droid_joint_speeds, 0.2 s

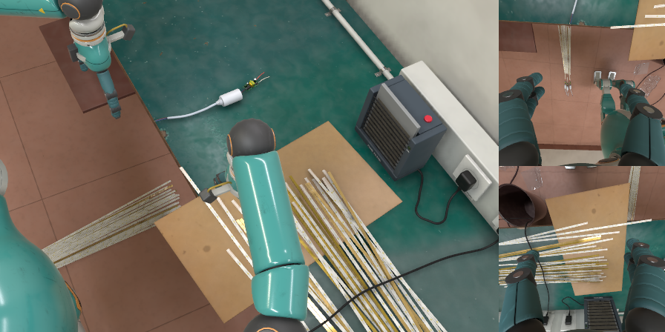R joints 141 46 -79 86 112 -97 -17, 506 -15 217, 0 0 -100, 0 100 0, 126, tips 0 -75 146, 12 74 147, -12 74 147. L joints 147 105 -81 119 -60 109 -41, 383 335 258, 1 0 -100, 0 -100 0, 116, tips 0 67 146, 12 -66 147, -12 -66 147. Torso joints 320. Camera 211 -423 1215, 30 42 -86, 87 -49 7

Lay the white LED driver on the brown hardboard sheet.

[-0.11, 0.43, 0.07, 0.32, -0.02, -0.05, -0.11, 0.00, 0.000, 0.000, 0.000, 0.000, 0.000, 0.000, 0.000, 0.000, 0.000, -0.32, -0.24, -0.08, -0.31, -0.43, -0.38, -0.27, 0.20, 0.000, -0.017, 0.002, 0.000, 0.034, 0.002, 0.000, 0.034, 0.002, 0.000]
